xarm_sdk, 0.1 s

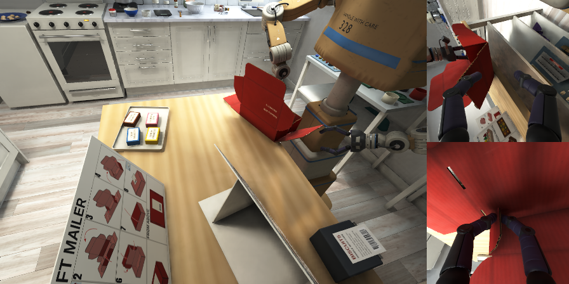R 391 -113 870, 38 -3 -93, 7 100 0, 0, tips 0 -9 146, 0 5 145. L 183 172 888, 57 -67 -48, -12 51 -85, 59, tips 0 38 147, 0 -38 147. Base. Camera 859 628 1465, -25 -67 -70, -96 28 6
right.set_servo_cartesian([391.3, -113.2, 870.4, -179.8, 22.2, 176.3])
right.set_gripper_position(0)
right.move_thumb(0.0, -8.7, 146.1)
right.move_index(0.0, 5.5, 145.5)
left.set_servo_cartesian([182.7, 172.2, 888.2, -119.2, 11.9, -146.1])
left.set_gripper_position(401)
left.move_thumb(0.0, 38.2, 146.6)
left.move_index(0.0, -37.9, 146.9)
base.move(0.0, 0.0, 0.0)

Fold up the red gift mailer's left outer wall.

right.set_servo_cartesian([391.3, -112.9, 869.9, -179.8, 22.2, 176.3])
right.set_gripper_position(4)
right.move_thumb(0.0, 8.4, 137.6)
right.move_index(0.0, -17.0, 131.9)
left.set_servo_cartesian([175.0, 139.1, 891.3, -116.9, 10.4, -154.7])
left.move_thumb(0.0, 38.1, 146.5)
left.move_index(0.0, -37.6, 146.9)
